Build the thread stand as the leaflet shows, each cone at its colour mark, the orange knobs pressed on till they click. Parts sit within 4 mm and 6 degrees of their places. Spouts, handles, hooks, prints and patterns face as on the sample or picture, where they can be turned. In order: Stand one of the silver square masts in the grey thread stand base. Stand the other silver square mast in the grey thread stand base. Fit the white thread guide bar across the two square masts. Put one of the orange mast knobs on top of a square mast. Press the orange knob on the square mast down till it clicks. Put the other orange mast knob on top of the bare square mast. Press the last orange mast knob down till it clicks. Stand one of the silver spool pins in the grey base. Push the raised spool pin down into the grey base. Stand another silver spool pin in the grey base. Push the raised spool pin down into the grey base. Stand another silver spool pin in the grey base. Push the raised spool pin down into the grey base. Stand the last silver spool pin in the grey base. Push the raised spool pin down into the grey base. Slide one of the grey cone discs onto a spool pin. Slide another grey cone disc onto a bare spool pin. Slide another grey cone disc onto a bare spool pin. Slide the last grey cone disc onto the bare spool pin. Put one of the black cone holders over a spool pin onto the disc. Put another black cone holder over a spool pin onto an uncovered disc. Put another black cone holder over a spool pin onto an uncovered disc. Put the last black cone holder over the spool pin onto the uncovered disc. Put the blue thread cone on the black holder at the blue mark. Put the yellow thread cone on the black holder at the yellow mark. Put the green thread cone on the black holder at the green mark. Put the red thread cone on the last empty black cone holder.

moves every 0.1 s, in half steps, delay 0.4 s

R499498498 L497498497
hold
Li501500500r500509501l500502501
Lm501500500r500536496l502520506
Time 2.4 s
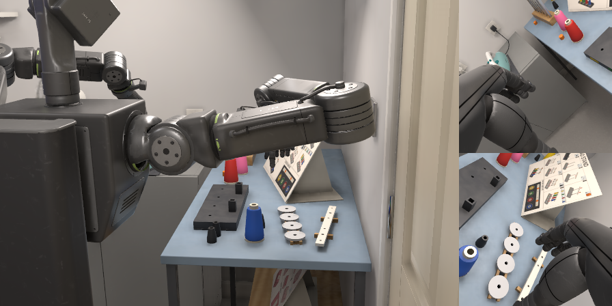C514 R526584567500600500524500597080t513490603i518589604m503590605r489590602l476588586e548539473 L431573626500600500476500403080t513510603i518411604m503410605r489410602l476412586e353523578

L498500499i502500500m502500500r502554473l505545497
Lr502544457l506551473
Lr502520462l504533460
hold
Ll500500488
Lr500500498l500499497
Lr500500498l500499498
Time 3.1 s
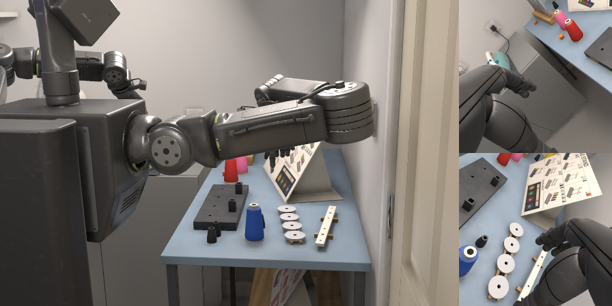C514 R526584567500600500524500597080t513490603i518589604m503590605r489590602l476588586e548539473 L431573626500600500476500403080t513510603i520411604m505410605r491466569l482465573e353523578

Ri501500500r500491501l500498501 Ll500500498
Rm501500500r500464495l502480506 Lr500500498
Ri502500500m502500500r502446473l505455497
Rr502457456l506449473
Rl503468461 Lr500499499
Rl502490471
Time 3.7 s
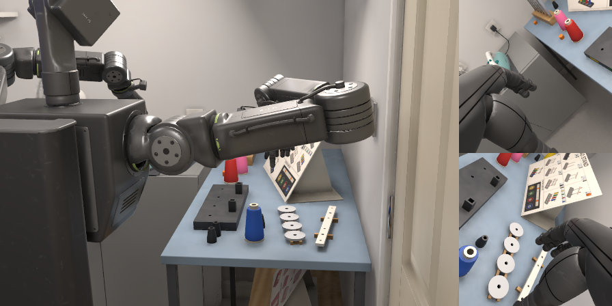C514 R526584567500600500524500597080t513490603i518589604m504590605r489576603l477582588e548539473 L431573626500600500476500403080t513511603i520411604m505410605r491467557l482467550e353523578

Rl500500486
Rr500500496
R497492497r500500498l500500498 L497492497
R497480497r500500498l500500499e499480502 L497478497e500482500
R497460497r500500499e499462502 L496460499e500464500
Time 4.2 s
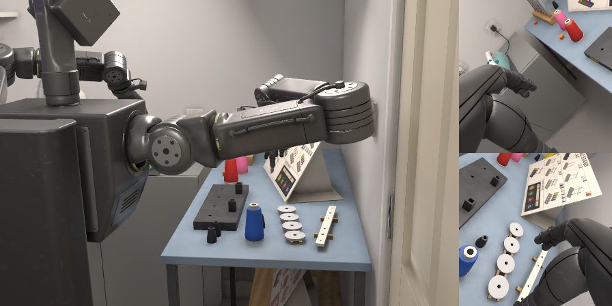C514 R526584567500600500524500597080t513489603i520589604m505590605r491533559l482533553e548539473 L431573626500600500476500403080t513511603i520411604m505410605r492466555l482468550e353523578

R497444495e500446500 L496444499e502450501
R497434495e498436499 L497436497e502444501
R499436496e498436501 L497436497e502444501
R499444498e499440502 L499444498e502446501
R499460498r500501499e501452502 L498460499e501454502
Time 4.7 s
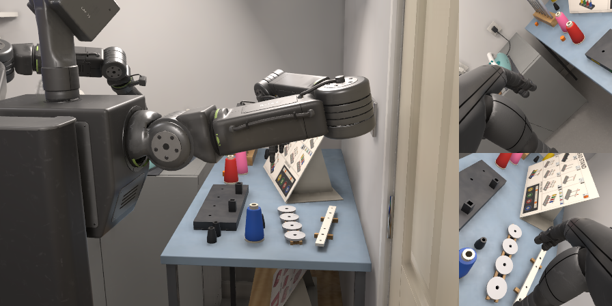C514 R526579567500600500524500597080t513489603i520589604m505590605r491533556l482533551e548534473 L431568626500600500476500403080t513511603i520411604m505410605r492466555l482468550e353518577

hold
hold
hold
hold
L497498497
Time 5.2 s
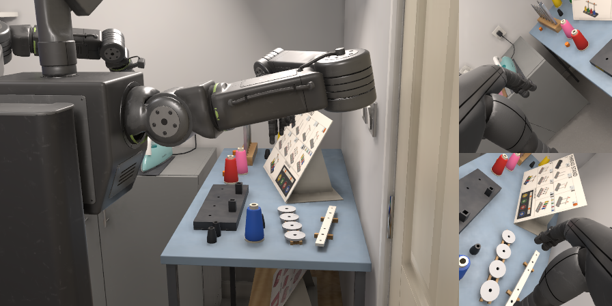C514 R526569567500600500524500597080t513489603i520589604m505590605r491534556l482533551e548524473 L431558626500600500476500403080t513511603i520411604m505410605r492466555l482468550e353508578

Re505524504
Re507540506
Re509550507
Re507542506
hold
Re503518505
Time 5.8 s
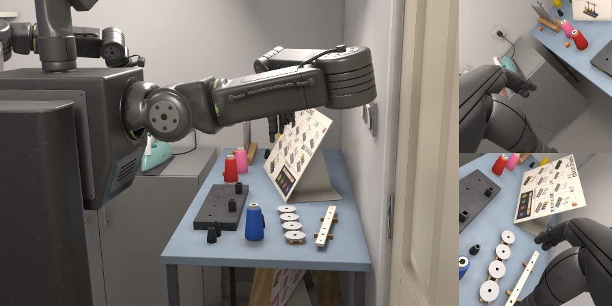C514 R526569567500600500524500597080t513489603i520589604m505590605r491534555l482533551e548527474 L431557626500600500476500403080t513511603i520411604m505410605r492466555l482468550e353507578

hold
hold
hold
hold
hold
